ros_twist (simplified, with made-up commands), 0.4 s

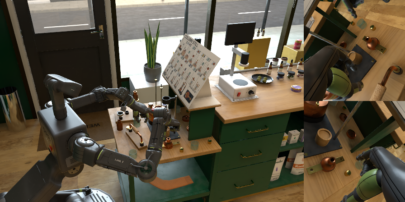R 521 -278 153, 0 0 -100, 96 26 0, 72, tips 15 -12 123, 15 106 124, 6 44 75, -10 40 67, -21 39 59. L 465 -78 155, 11 9 -99, -79 61 -3, 14, tips 15 -26 124, 15 -68 125, 7 -43 74, -10 -40 65, -22 -40 58. Base. Camera -263 -1205 1074, 50 70 -50, 81 -58 -1

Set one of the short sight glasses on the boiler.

right_twist: {linear: {x: 0.000, y: -0.001, z: -0.001}, angular: {x: 0.00, y: 0.00, z: 0.00}}
right_gripper: {position: 0.072}
right_thumb: {thumb_x: 0.000, thumb_y: 0.000, thumb_z: 0.000}
right_index: {index_x: 0.000, index_y: 0.000, index_z: 0.000}
right_middle: {middle_x: 0.000, middle_y: 0.000, middle_z: 0.000}
right_ring: {ring_x: 0.000, ring_y: 0.000, ring_z: 0.000}
right_little: {little_x: 0.000, little_y: 0.000, little_z: 0.000}
left_twist: {linear: {x: -0.154, y: -0.127, z: -0.118}, angular: {x: 0.16, y: -0.12, z: -0.57}}
left_gripper: {position: 0.042}
left_thumb: {thumb_x: 0.000, thumb_y: 0.049, thumb_z: 0.000}
left_index: {index_x: -0.001, index_y: -0.051, index_z: 0.000}
left_middle: {middle_x: 0.000, middle_y: 0.000, middle_z: 0.000}
left_ring: {ring_x: 0.000, ring_y: 0.000, ring_z: 0.000}
left_little: {little_x: 0.000, little_y: 0.000, little_z: 0.000}
cmd_vel: {linear: {x: 0.000, y: 0.000}, angular: {z: 0.000}}
